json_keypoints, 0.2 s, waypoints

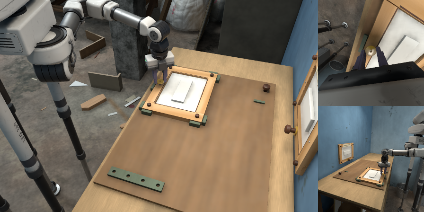R 558 227 902, 0 0 -100, 93 38 0, 30. Base. Camera 652 -685 1594, -8 73 -68, 100 9 -2
{"arm": {"points": [557.7, 226.8, 1021.8, 534.8, 217.6, 901.7, 581.4, 236.6, 901.9]}, "base": [0.0, 0.0, 0.000]}

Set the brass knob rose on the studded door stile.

{"arm": {"points": [557.5, 226.8, 1016.8, 540.3, 219.9, 896.7, 575.8, 234.4, 896.9]}, "base": [0.0, 0.1, 0.000]}
